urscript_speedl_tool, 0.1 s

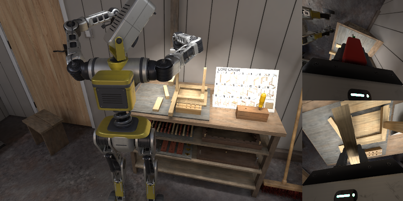R 175 571 1412, 0 100 0, 97 0 -25, 29. L -241 394 1372, 2 100 0, 10 0 99, 42. Base. Camera 1620, -2 53 85, 100 4 0

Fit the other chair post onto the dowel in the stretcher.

speedl(in_tool([-0.004, -0.001, -0.039, 0.00, 0.00, 0.00]), a=5) # right
rq_move(210) # right
speedl(in_tool([0.000, 0.000, 0.000, 0.00, 0.00, 0.00]), a=5) # left
rq_move(181) # left
set_base([0.000, 0.000, 0.00])
